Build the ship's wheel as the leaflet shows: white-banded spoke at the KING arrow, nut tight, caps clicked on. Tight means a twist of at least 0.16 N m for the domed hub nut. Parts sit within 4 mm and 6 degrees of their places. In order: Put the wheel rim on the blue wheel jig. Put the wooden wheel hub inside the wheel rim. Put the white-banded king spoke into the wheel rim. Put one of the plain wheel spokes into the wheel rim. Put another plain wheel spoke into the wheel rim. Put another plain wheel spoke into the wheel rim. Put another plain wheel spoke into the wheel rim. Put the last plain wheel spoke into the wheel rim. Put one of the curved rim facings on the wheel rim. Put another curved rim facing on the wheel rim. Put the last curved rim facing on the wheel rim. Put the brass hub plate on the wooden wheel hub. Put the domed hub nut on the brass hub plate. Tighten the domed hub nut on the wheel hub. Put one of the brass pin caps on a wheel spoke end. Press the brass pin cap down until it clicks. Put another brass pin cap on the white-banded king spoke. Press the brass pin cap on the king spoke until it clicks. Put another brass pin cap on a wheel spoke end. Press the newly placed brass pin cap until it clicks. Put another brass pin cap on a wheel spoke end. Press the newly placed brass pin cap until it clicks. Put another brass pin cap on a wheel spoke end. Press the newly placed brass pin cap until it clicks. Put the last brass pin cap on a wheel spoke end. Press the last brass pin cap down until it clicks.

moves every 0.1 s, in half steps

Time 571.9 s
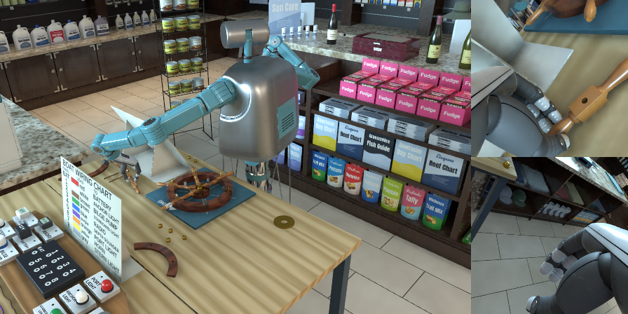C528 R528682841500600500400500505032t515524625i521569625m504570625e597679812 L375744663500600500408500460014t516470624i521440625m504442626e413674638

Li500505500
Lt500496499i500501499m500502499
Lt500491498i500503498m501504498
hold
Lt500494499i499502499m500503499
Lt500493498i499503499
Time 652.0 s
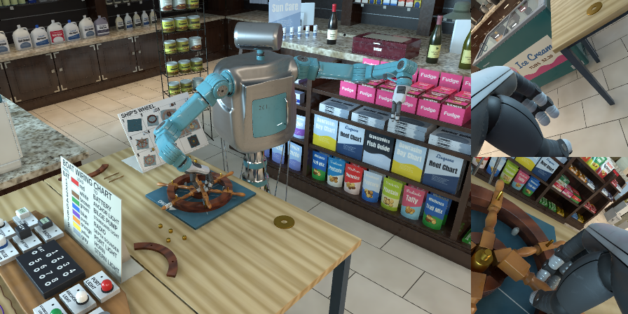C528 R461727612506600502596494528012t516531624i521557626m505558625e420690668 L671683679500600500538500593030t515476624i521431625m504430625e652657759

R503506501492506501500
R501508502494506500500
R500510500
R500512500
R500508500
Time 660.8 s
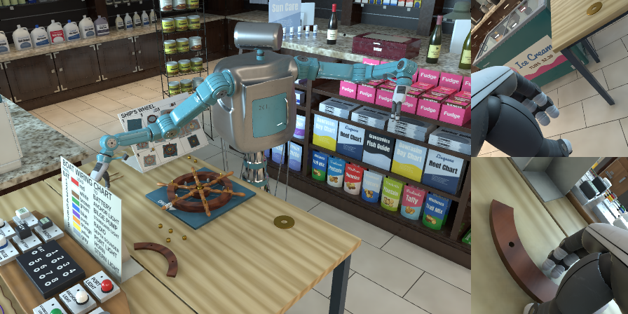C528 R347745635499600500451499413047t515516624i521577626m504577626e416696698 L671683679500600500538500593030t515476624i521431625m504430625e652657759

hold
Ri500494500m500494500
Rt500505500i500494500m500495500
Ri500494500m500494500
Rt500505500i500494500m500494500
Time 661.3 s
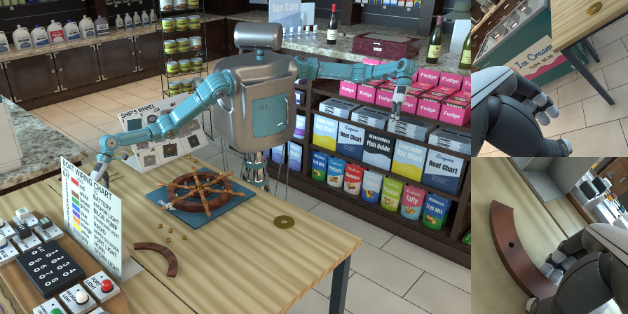C528 R347744635499600500451499413031t515523625i521569626m504568626e416696698 L671683679500600500538500593030t515476624i521431625m504430625e652657759

Rt500505500i500494500m500494500
Rt500501500i500494500m500499500
Rt500504499i500497499m500498499
Rt501512497i500493498m500496498
R501504502t502519495i500489496m500494497
Rt502520494i500488496m500493497
Ri499488496
Rm500493498
Rt501519495
R500494500
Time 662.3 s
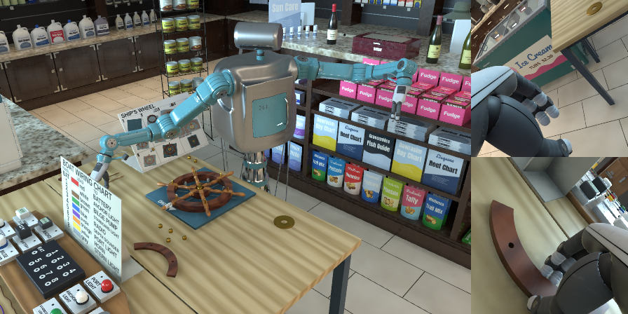C528 R347745635500600500451499413026t515525624i521565625m504566625e416696698 L671683679500600500538500593030t515476624i521431625m504430625e652657759

R500478500
R498454501
R498430501
R500422500
R500428500
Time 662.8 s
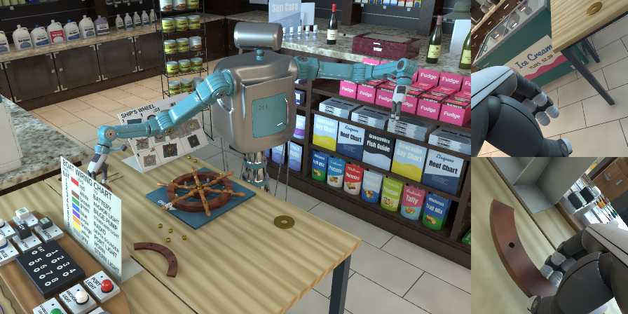C528 R347732636499600500451499413026t515525624i521565625m504565625e414693701 L671682679500600500538500593030t515476624i521431625m504430625e652657759

R500446500
R499462498
R499478498
R500490500
hold
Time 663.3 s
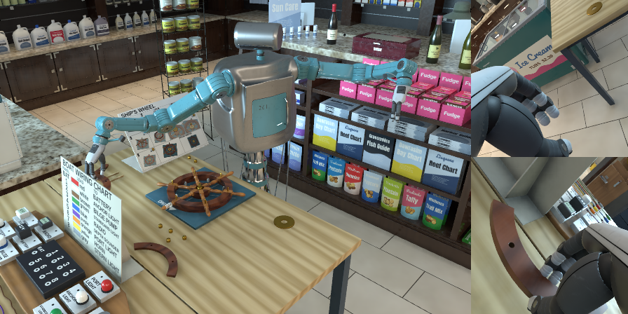C528 R347723636500600500451500413026t515525624i521565625m504565625e412690701 L671683679500600500538500593030t515476624i521431625m504430625e652657759

hold
hold
R500496500 L500494500
R500484500e498484501 L500480500e495500491
R500466500e497466503 L500462500e490494484
R500452500e496454506 L498452501e489482481
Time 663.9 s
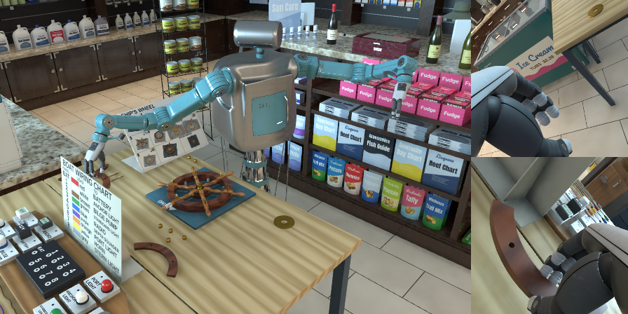C528 R347719636500600500451500413026t515525624i521565625m504565625e411686702 L671678679500600500538500593030t515476624i521431625m504430625e651656757

R500446500e494452506 L498448501e489474481
R500450500e495456504 L500452500e490472482
R500458500e495458504 L502460499e490474484
R500468500e498462505 L502470499e489478487
R500482500e501474502 Le490488489
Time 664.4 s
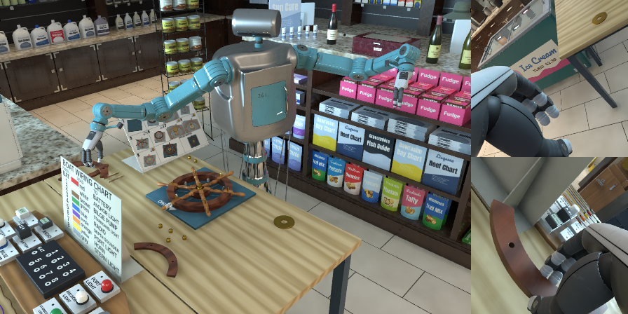C528 R347707636500600500451500413026t515525624i521565625m504566625e410675703 L671666679500600500538500593030t515476624i521431625m504430625e649649753

Re503490501 L500498500
hold
hold
R500498500 L500498500
hold
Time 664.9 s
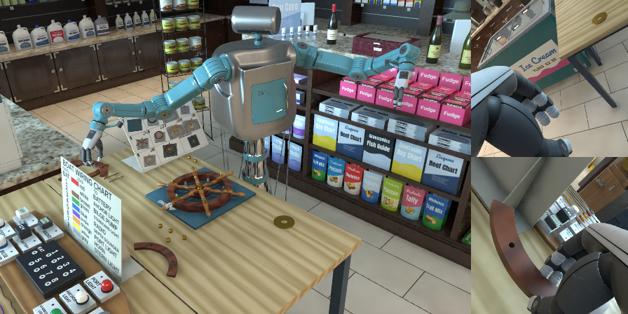C528 R347707636500600500451500413026t515525624i521565625m504566625e410673703 L671666679500600500538500593030t515476624i521431625m504430625e648649752

R509500501500496500500
R529504505500488500500
R553508511500478500500
R571508515500470500500
R583510517499464498500
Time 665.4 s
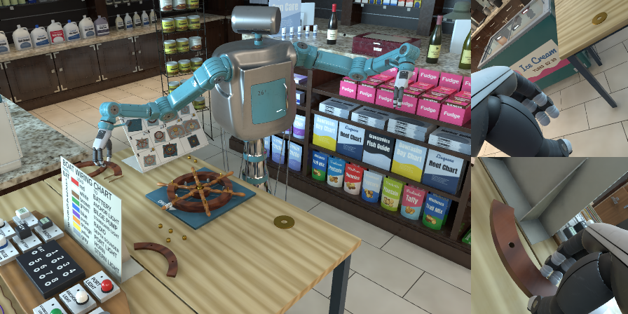C528 R359708638499600500467499406026t515525624i521565625m504565625e413678709 L671666679500600500538500593030t515476624i521431625m504430625e648649752

R589512517499462498500
R589514517499462498500
R589512517499462498500
R589512517501462497500
R589512517501460497500
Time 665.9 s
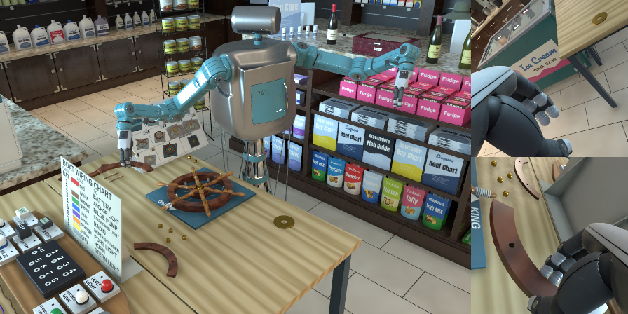C528 R383711642499600500500500400026t515525624i521565625m504565625e421684719 L671666679500600500538500593030t515476624i521431625m504430625e648649752

R589512517499460498500
R588512515499462498500
R589512517500462500500
R589512517500462500500
R589512517501462497500
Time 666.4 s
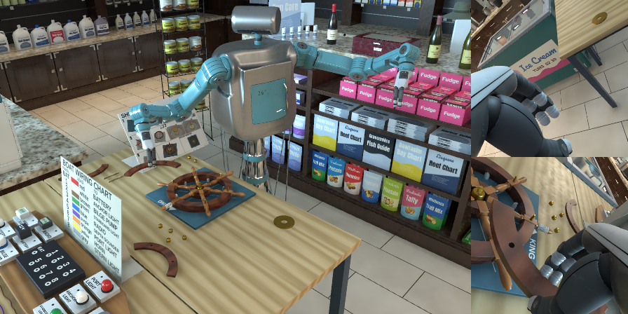C528 R406715647499600499535500406026t515525624i521565625m504565625e427687727 L671666679500600500538500593030t515476624i521431625m504430625e648649752

R589512517501462497500
R589514517499462498500e522510515
R587516518499462498500e523512511
R584520515501464497500
R572532513502468499500
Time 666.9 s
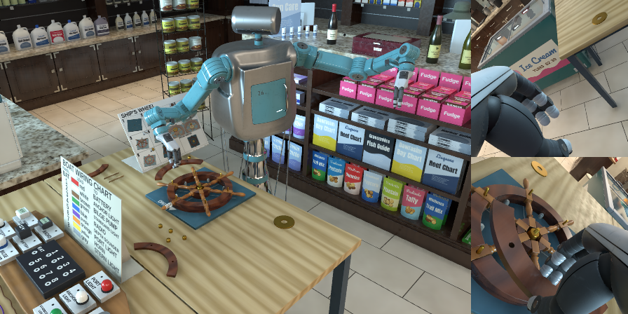C528 R429719651500600500564500423026t515525624i521565625m504565625e433689732 L671666679500600500538500593030t515476624i521431625m504430625e648649752

R553538511500476500500
R527536505499488498500
R509526501
R500514500
hold
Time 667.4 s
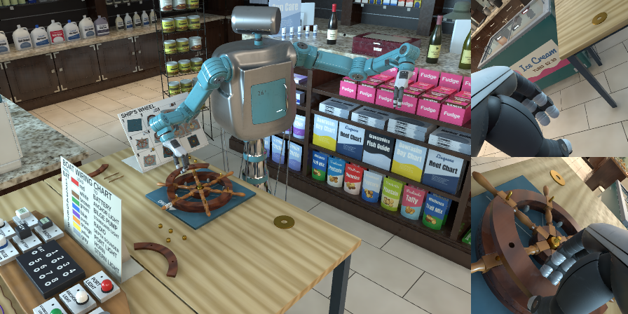C528 R434726652500600500570499428026t515525624i521565625m504565625e437691733 L671666679500600500538500593030t515476624i521431625m504430625e648649752

hold
R500500500
R500504500498498501500
R500508500
R502510499499498503500
R501510497
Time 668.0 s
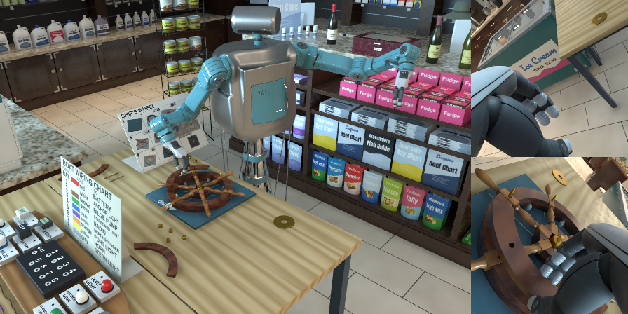C528 R434728652499600499571500429026t515525624i521565625m504566625e437691733 L671666679500600500538500593030t515476624i521431625m504430625e648649752

R499510498498500501500
R500512500
R501512502t500519495m501492497
R500512500
R500512500
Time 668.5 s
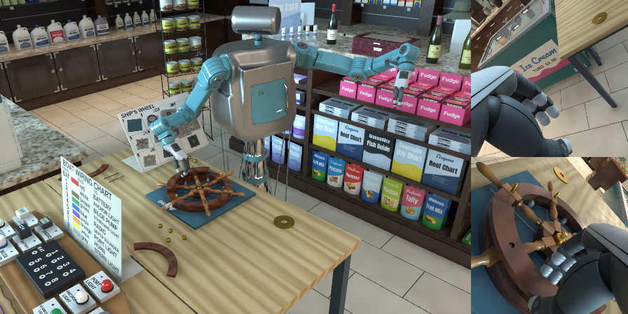C528 R434731652499600498571499429026t514525624i521565625m505566625e438692734 L671666679500600500538500593030t515476624i521431625m504430625e648649752

R500510500
R500510500
R500510500
hold
hold
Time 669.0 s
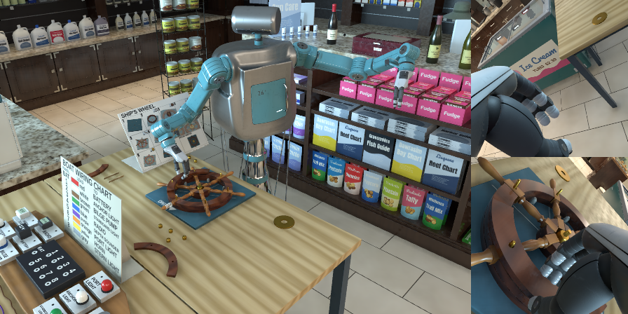C528 R434733652499600498571499429026t514525624i521565625m505566625e439692734 L671666679500600500538500593030t515476624i521431625m504430625e648649752

hold
Rt501511498i500493499m500496499
Rt500501500i500499500m500499500
Rt500499500i500501500m500501500
Rt500499500i500502500m500502500
Rt500499500i500502500m500502500
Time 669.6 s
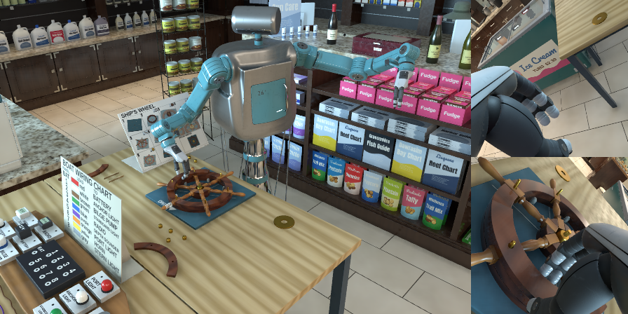C528 R434733652499600498571499429030t514522624i521567626m505568626e439692734 L671666679500600500538500593030t515476624i521431625m504430625e648649752

Rt500498500i500502500m500503500
Rt500493500i500508500m500509500
Ri500509500
Rt501496500
hold
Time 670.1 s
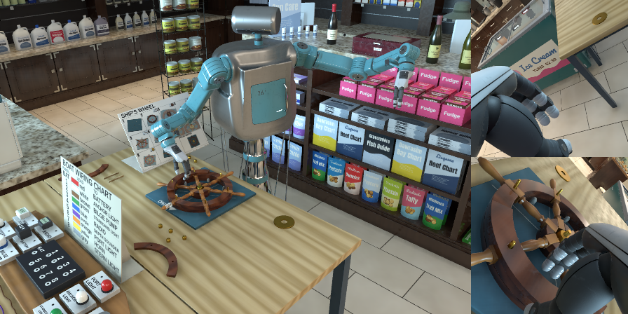C528 R434733652499600498571499429046t515516624i521577626m505577626e439692734 L671666679500600500538500593030t515476624i521431625m504430625e648649752

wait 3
R500498500
R500488500
R500468500
R499450485
R498434458500498500500m499501499e463496456
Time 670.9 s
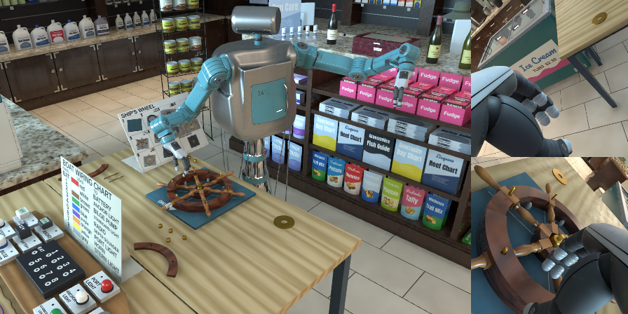C528 R434727651499600498571499429046t515516624i521577626m505577626e436691733 L671666679500600500538500593030t515476624i521431625m504430625e648649752

R497430433500496500500e452498424
R497438414500494500500
R498448405502494499500
R499450401502494499500
R497450401500494500500
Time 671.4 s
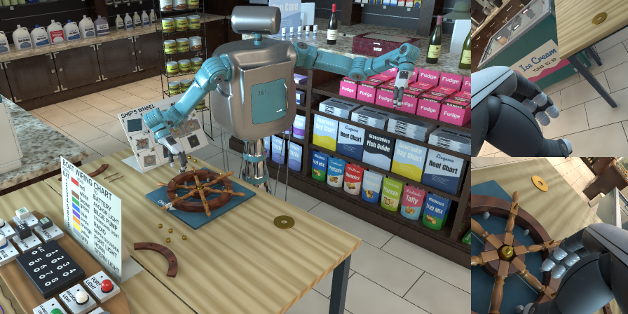C528 R434711629500600499574500433047t515516624i521577626m504578625e423688708 L671666679500600500538500593030t515476624i521431625m504430625e648649752

R497450401
R497452401500496500500
R497452401500494500500
R499452401498494501500
R499452403498494501500
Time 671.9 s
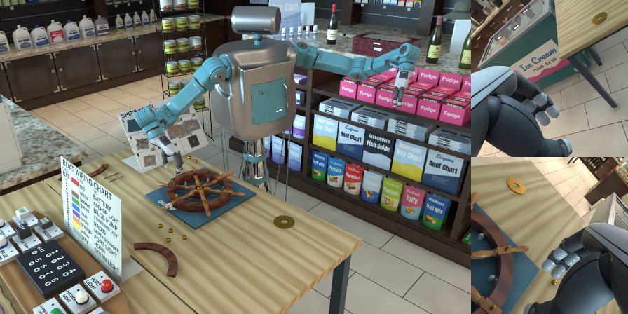C528 R433700605500600500577500436047t515516624i521577626m504578625e416677681 L671666679500600500538500593030t515476624i521431625m504430625e648649752

R499452403500494500500
R499452401499494498500
R499454407497494499500
R499462424498496501500
R499470437
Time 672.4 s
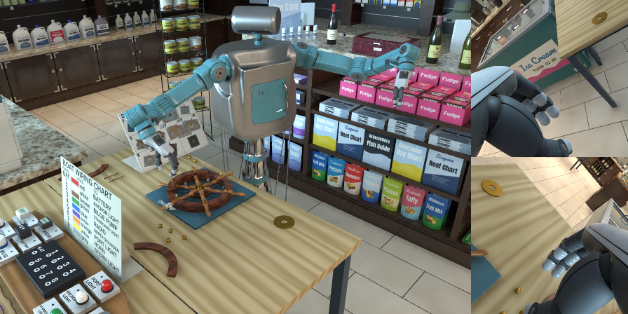C528 R433686579500600501581500441047t515516624i521577626m504578625e417656658 L671666679500600500538500593030t515476624i521431625m504430625e648649752

R498476452498498501500
R498482465
R500492481
R501498491
hold
